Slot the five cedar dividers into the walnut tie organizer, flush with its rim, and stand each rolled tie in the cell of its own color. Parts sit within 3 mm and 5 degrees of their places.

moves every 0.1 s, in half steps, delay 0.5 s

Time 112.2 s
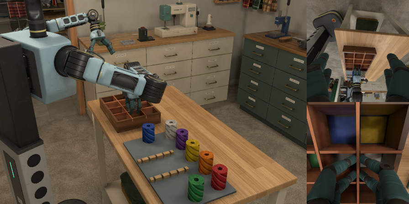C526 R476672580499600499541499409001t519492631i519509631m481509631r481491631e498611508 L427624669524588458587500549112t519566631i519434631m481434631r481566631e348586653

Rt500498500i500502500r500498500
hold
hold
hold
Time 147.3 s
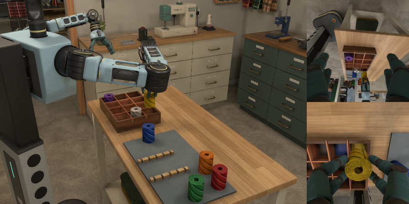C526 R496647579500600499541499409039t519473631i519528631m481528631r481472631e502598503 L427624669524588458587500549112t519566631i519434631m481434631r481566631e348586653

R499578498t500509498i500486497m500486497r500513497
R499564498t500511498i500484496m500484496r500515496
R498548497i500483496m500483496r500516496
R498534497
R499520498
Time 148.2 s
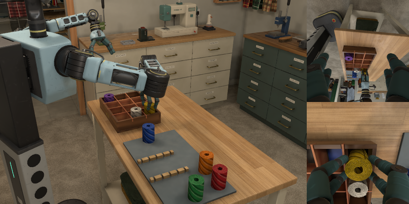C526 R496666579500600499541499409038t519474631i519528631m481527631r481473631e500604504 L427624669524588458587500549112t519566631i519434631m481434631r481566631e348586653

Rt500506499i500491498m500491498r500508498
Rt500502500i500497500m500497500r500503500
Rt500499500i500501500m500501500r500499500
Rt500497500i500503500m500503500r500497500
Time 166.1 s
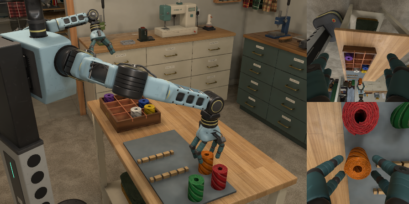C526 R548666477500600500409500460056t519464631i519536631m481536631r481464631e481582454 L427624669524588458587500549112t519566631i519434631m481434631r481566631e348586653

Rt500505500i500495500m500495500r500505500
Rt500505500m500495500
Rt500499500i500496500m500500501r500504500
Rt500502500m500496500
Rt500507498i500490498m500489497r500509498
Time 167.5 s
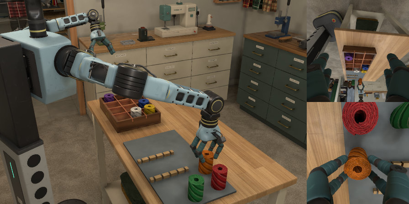C526 R548664477500600500409500460038t519473630i519527631m481528631r481473631e481582454 L427624669524588458587500549112t519566631i519434631m481434631r481566631e348586653

hold
R497492499
hold
hold
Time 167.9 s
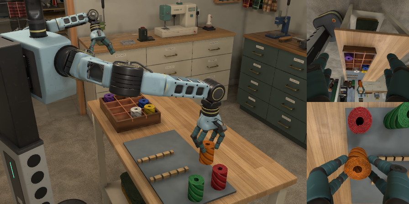C526 R548652477501600500409500460038t519473630i519527631m481528631r481473631e478579452 L427624669524588458587500549112t519566631i519434631m481434631r481566631e348586653

R492476505
R483458518
R459450547
R431458579
R410472604
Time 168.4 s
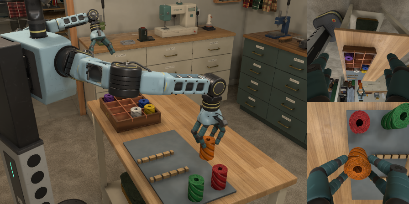C526 R548650477500600500409500460038t519473630i519527631m481528631r481473631e478580451 L427624669524588458587500549112t519566631i519434631m481434631r481566631e348587653

R396486617e491498494
R390494621
R389498624
R387500625
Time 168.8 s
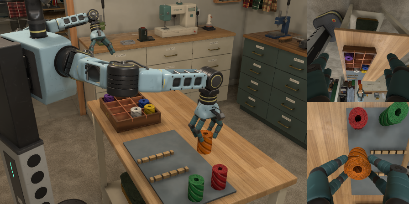C526 R543643484501600500409501460038t519473630i519527631m481528631r481473631e475578450 L427624669524588458587500549112t519566631i519434631m481434631r481566631e348587653

R386500623
R386500623
R386500623500500504500
R386500623
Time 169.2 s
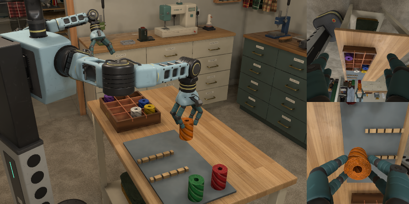C526 R527642503501600499408501460038t519473630i519527631m481528631r481473631e474577449 L427624669524588458587500549112t519566631i519434631m481434631r481566631e348586653

R385500622
R383498623
R383498623
R382498621e569560643
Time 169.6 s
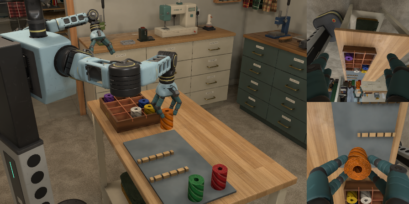C526 R509642524501600499408501460038t519473630i519527631m481528631r481473631e480580454 L427624669524588458587500549112t519566631i519434631m481434631r481566631e348586653

R384498620e556560656
R385498617e540550669
R385500617e522546675
R389504612
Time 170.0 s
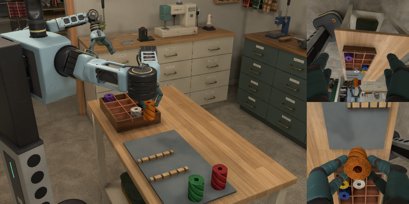C526 R490642544500600499408499460038t519473630i519527631m481528631r481473631e493590469 L427624669524588458587500549112t519566631i519434631m481434631r481566631e348586653

R395510604
R418522580
R445532551
R471528525
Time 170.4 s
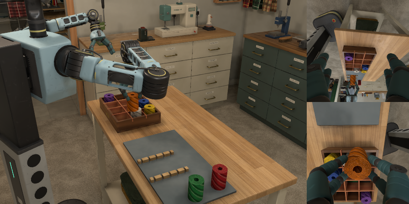C526 R472642565500600499408499460038t519473630i519527631m481528631r481473631e501599496 L427624669524588458587500549112t519566631i519434631m481434631r481566631e348586653

hold
hold
hold
hold
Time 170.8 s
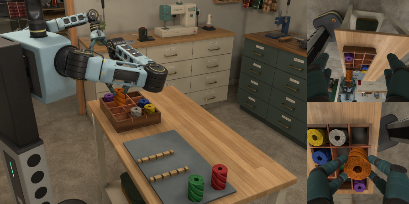C526 R457645580500600498408499460038t519473630i519527631m481528631r481473631e499604518 L426624669524588458587500549112t519566631i519434631m481434631r481566631e348586653

hold
hold
R501500497
R501500494
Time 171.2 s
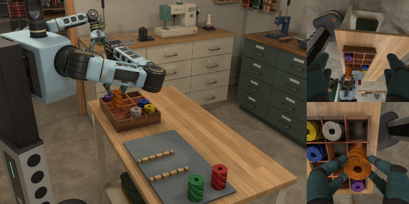C526 R456647581500600499408499460038t519473630i519527631m481528631r481473631e498605520 L427624669524588458587500549112t519566631i519434631m481434631r481566631e348586653

hold
hold
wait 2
R502520499
R502542499
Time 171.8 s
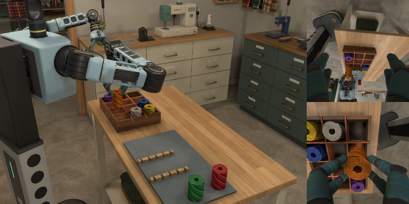C526 R456647581500600499409499460038t519473630i519527631m481528631r481473631e498605519 L427624669524588458587500549112t519566631i519434631m481434631r481566631e348586653

R501568497
R499578498
R499576498
R499564498
R499548498
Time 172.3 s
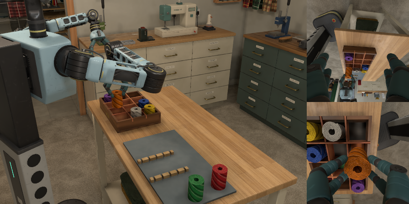C526 R456650581500600499409499460038t519473630i519527631m481528631r481473631e498606519 L426624669524588458587500549112t519566631i519434631m481434631r481566631e348586653

R500534496
R500520496
hold
hold
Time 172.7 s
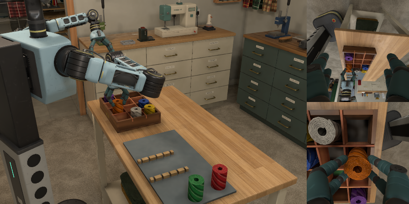C526 R456663581499600499409499460038t519473630i519527631m481528631r481473631e497611517 L427624669524588458587500549112t519566631i519434631m481434631r481566631e348586653

hold
Rt499507499i501488497m501488497r501512497
Rt500502499i500496499m500496499r500504499
Rt500499500i500501500m500501500r500499500
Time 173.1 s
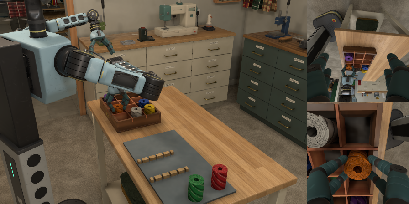C526 R456667581500600499409499460038t519473630i519527631m481528631r481473631e496613516 L426624669524588458587500549112t519566631i519434631m481434631r481566631e348586653

Rt500497500i500503500m500503500r500497500
Rt500495500i500505500m500505500r500495500
Rt500494500i500506500m500505500r500494500
R499500498
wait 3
R499476498t499500501
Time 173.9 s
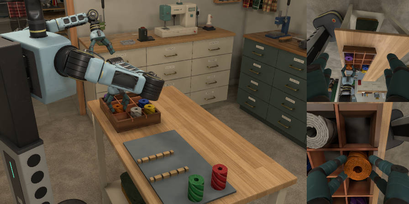C526 R456667581500600499409499460046t519469630i519531631m481532631r481469630e496613516 L426624669524588458587500549112t519566631i519434631m481434631r481566631e348586653

R504454495r500500501
R524432478
R550426455
R577444423
R598468401
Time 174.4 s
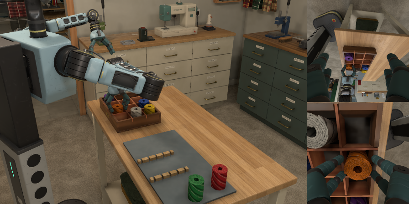C526 R456667581500600499409499460053t519465630i519535631m481535631r481466630e496613516 L426624669524588458587500549112t519566631i519434631m481434631r481566631e348586653

R609488384
R612496378
R608498375
R604500373499500498500
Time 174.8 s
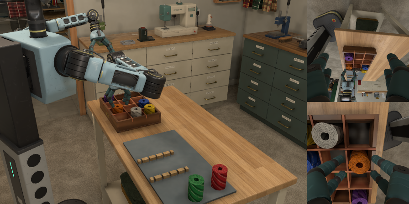C526 R462656575500600500408500460053t518465631i519535631m481535631r481466631e500607509 L426624669524588458587500549112t519566631i519434631m481434631r481566631e348586653

R599500372
R596500367
R592498364
R588498362
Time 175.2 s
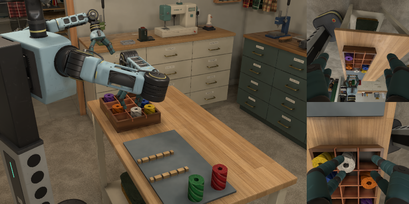C526 R478654558499600500409499460053t518465631i519535631m481535631r481466631e498598482 L427624669524588458587500549112t519566631i519434631m481434631r481566631e348586653

R583498361e419444423
R579498358
R575498356
R571500354
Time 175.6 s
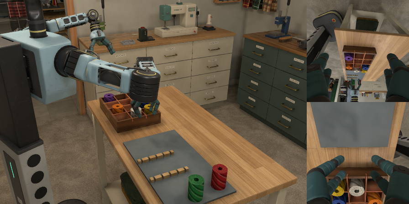C526 R495654537499600500409499459053t518465631i519535631m481535631r481466631e487586460 L427624669524588458587500549112t519566631i519434631m481434631r481566631e348586653

R566500350
R561498348
R557498346e458488482
R552498347e464494485
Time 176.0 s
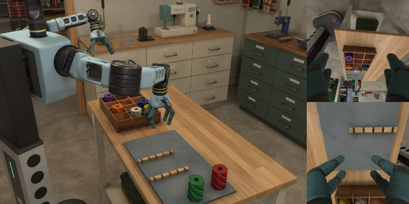C526 R509654514499600500409500460053t518465631i519535631m481535631r481466631e473577448 L427624669524588458587500549112t519566631i519434631m481434631r481566631e348586653

R549500344e474502488
R544500345499498498500e483504492
R540500350e492506495
R532500359e501512497
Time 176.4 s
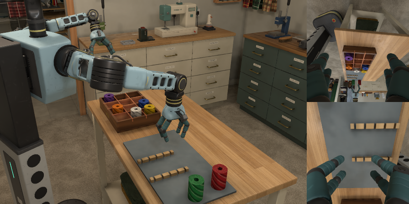C526 R520654489499600500408499460053t518466631i519535631m481535631r481466631e464572444 L427624669524588458587500549112t519566631i519434631m481434631r481566631e348586653

R524502384
R515506415
R508506452
hold
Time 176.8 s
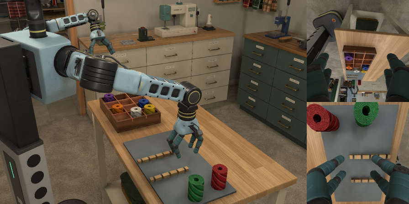C526 R529654463499600501409500459053t518466631i519535631m481535631r481466631e460572442 L427624669524588458587500549112t519566631i519434631m481434631r481566631e348586653

R500500496
hold
R497498499
hold
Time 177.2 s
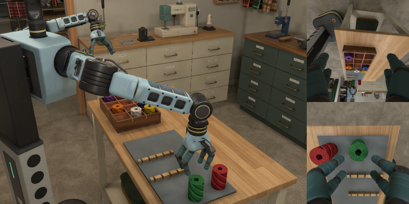C526 R533655444500600501409500459053t518466631i519535631m481535631r481466631e461574442 L427624669524588458587500549112t519566631i519434631m481434631r481566631e348586653

hold
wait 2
R497498502
R495498503
hold
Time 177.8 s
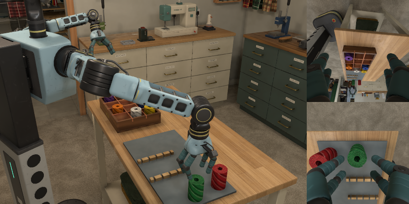C526 R533655443500600500409500459053t518466631i519535631m481535631r481466631e461574442 L427624669524588458587500549112t519566631i519434631m481434631r481566631e348586653

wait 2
R501514497500502500500t500498500i500502501m500502501r500498500
R502530496m500502501
R502546496m500501500
R502550499
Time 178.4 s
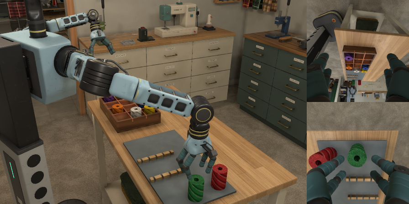C526 R533655443500600500409500459053t518466631i519535631m481535631r481466631e461574442 L427624669524588458587500549112t519566631i519434631m481434631r481566631e348586653

R499546498
R497536499499500498500
R497522499
hold
hold
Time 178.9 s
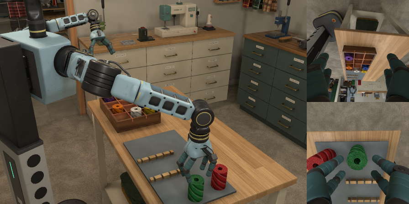C526 R533660443499600500408500460057t518464631i519537631m481536631r481464631e464576443 L427624669524588458587500549112t519566631i519434631m481434631r481566631e348586653

hold
hold
Rt500505500i500495500m500495500r500505500
hold
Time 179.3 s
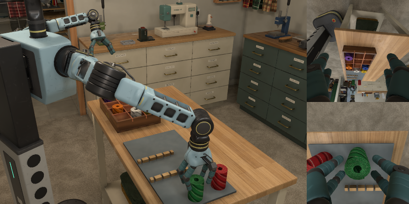C526 R534666442500600500408500460057t518464631i519537632m481536631r481464631e465577443 L427624669524588458587500549112t519566631i519434631m481434631r481566631e348586653

Rt500505500m500495500r500505500
Rt500505500i500495500m500495500r500505500
Rt500505500i500495500m500495500r500506500
Rt500505500i500494500m500495500
Rt501500500i500494500m500500499r500506500
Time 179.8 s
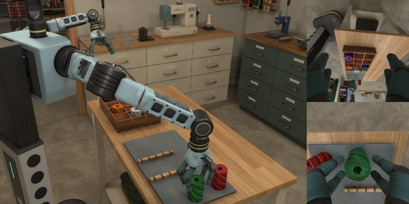C526 R534667442500600500408500460051t518467631i519534632m481533631r481467631e465577443 L427624669524588458587500549112t519566631i519434631m481434631r481566631e348586653

Rt500503499i500495499m500495499r500505499
Rt500508498i500489497m500488498r500511497
Rt500512497i500483495m500482496r500517495
R498490501t500512497i500482495m500482496r500517495
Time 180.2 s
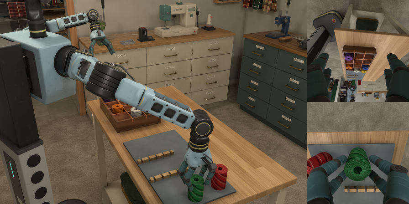C526 R534667442500600500408500460042t518471631i519530632m481530631r481472632e465577443 L427624669524588458587500549112t519566631i519434631m481434631r481566631e348586653

R498474501
R497452499
R497428499e476484492
R497420499e476486492
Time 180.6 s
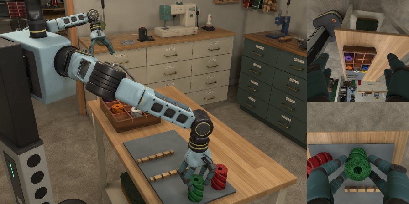C526 R534667442500600500408500460039t519473631i519528631m481528631r481473631e465577443 L427624669524588458587500549112t519566631i519434631m481434631r481566631e348586653

R497426499
R497446499
R497468499
hold
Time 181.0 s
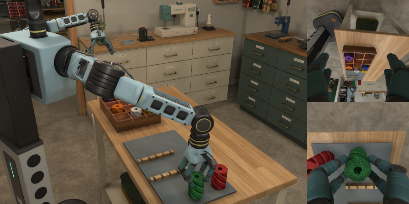C526 R534660442500600500408500460039t519473631i519528631m481528631r481473631e463575443 L427624669524588458587500549112t519566631i519434631m481434631r481566631e348586653

hold
hold
R494478509
R487458525
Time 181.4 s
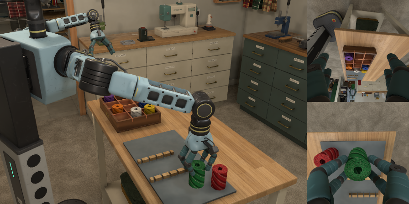C526 R534650442500600500408500460039t519473631i519528631m481528631r481473631e460573442 L427624669524588458587500549112t519566631i519434631m481434631r481566631e348586653

R471450563
R456458603e471476495
R443474635e476480496
R437486651e485486498
R434494657e499490503
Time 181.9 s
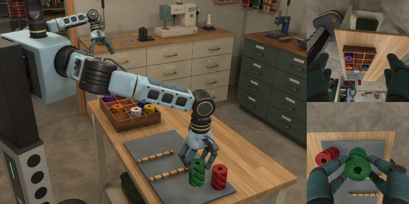C526 R533649443500600500408500460039t519473631i519528631m481528631r481473631e459572442 L427624669524588458587500549112t519566631i519434631m481434631r481566631e348586653

R430498660e513496506
R430500660e531504511
R429500661
R429500661
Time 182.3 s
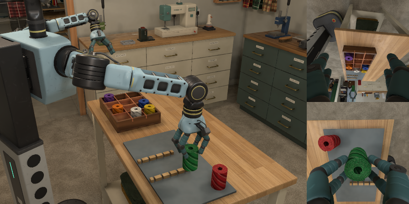C526 R527642460501600499408500460039t519473631i519528631m481528631r481473631e455568441 L427624669524588458587500549112t519566631i519434631m481434631r481566631e348586653

R429500661504500502500
R429500661
R430500660
R427500659
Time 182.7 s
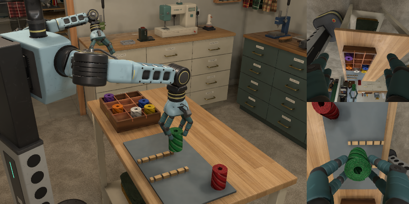C526 R516642486501600499408500460039t519473631i519528631m481528631r481473631e458568442 L427624669524588458587500549112t519566631i519434631m481434631r481566631e348586653

R427498659
R427498659
R427498659e604610647
R427498659e586602670
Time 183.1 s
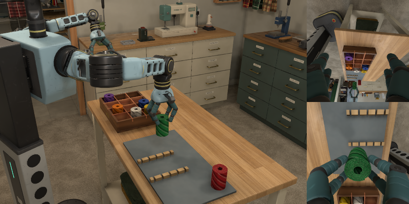C526 R505642513500600499408500460039t519473631i519528631m481528631r481473631e472573448 L427624669524588458587500549112t519566631i519434631m481434631r481566631e348586653

R426498657e563588680
R426498657e542568686
R425498656e519548689
R425498656e503522685
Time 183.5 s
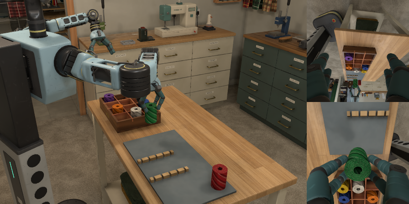C526 R494642539500600499408500460039t519473631i519528631m481528631r481473631e492590467 L427624669524588458587500549112t519566631i519434631m481434631r481566631e348586653

R424500654e487504676
R427504650503498501500e476484664
R432510640e466478644
R448522608t499510498i501483495m501483495r501517495
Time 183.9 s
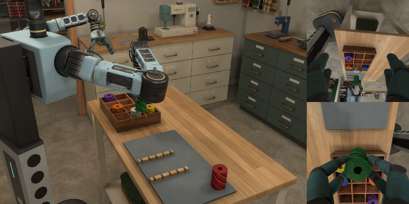C526 R483643566500600499408499460039t519473631i519528631m481528631r481473631e501602497 L427624669524588458587500549112t519566631i519434631m481434631r481566631e348586653

R465530572
R482528535
R494516513
hold
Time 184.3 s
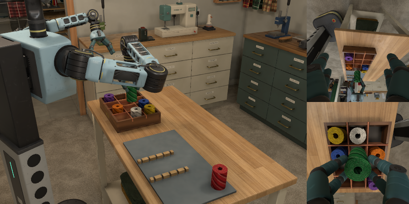C526 R471643592500600499409499460039t519473631i519528631m481528631r481473631e498602526 L427624669524588458587500549112t519566631i519434631m481434631r481566631e348586653

hold
hold
hold
hold
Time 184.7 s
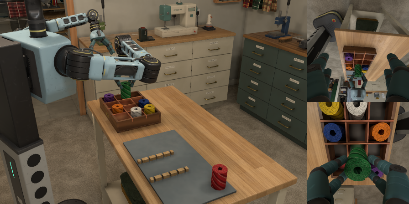C526 R465647604500600499409499459039t518473631i519528631m481528631r481473631e494602534 L426624669524588458587500549112t519566631i519434631m481434631r481566631e348586653

R501500494
hold
hold
hold
R501498497
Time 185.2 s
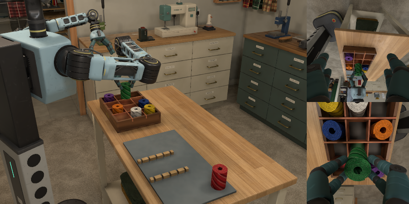C526 R465648605500600500409500459039t518473631i519528631m481528631r481473631e494602534 L426624669524588458587500549112t519566631i519434631m481434631r481566631e348586653

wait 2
R501518497
R501542497
R501568497
R501580497
R501574497
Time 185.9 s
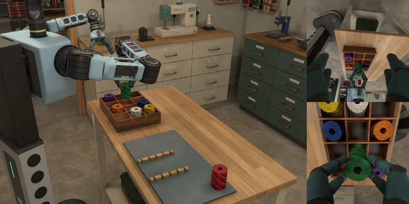C526 R465648604500600500409500459039t518473631i519528631m481528631r481473631e494602534 L426624669524588458587500549112t519566631i519434631m481434631r481566631e348586653

R499562498
R498546497
R498534497
R501520497
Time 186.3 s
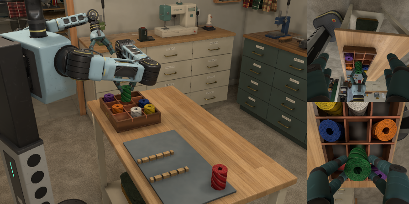C526 R465655604499600500409499459039t518473631i519528631m481528631r481473631e493606533 L426624669524588458587500549112t519566631i519434631m481434631r481566631e348586653

R501510497
hold
hold
Rt500508499i501487497m501487497r501513497
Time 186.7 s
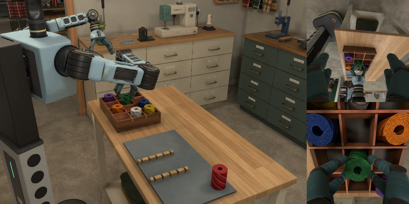C526 R465666604500600500409499459039t518473631i519528631m481528631r481473631e492609533 L426624669524588458587500549112t519566631i519434631m481434631r481566631e348586653

Rt500503499i500496499m500496499r500504499
Rt500499500i500501500m500501500r500499500
Rt500497500i500503500m500503500r500497500
Rt500495500i500505500m500505500r500495500
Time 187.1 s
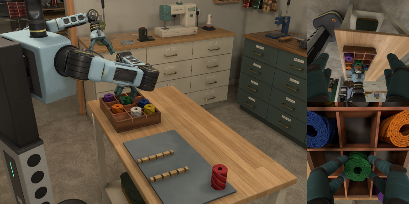C526 R465668604500600500409500459040t518472631i519528631m481529631r481473631e492610533 L426624669524588458587500549112t519566631i519434631m481434631r481566631e348586653

Rt500493500i500506500m500506500r500492500
Rt500495500m500504500r500494500
Rt500498500i500502500m500502500r500497500
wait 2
R499474498
R502448492
